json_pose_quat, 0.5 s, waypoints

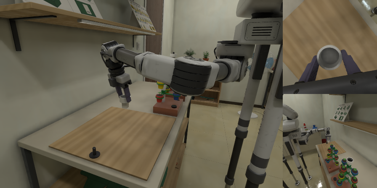R 672 140 194, -12 -24 -96, -89 45 0, 53. Base. Camera 329 758 434, 37 -88 -30, -92 -39 1
{"arm": {"position": [0.672, 0.140, 0.194], "rotation": [0.116, 0.521, -0.842, 0.072], "gripper": 0.053}, "base": [0.000, 0.000, 0.000]}

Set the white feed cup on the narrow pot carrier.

{"arm": {"position": [0.640, -0.036, 0.295], "rotation": [0.119, 0.513, -0.847, 0.073], "gripper": 0.050}}
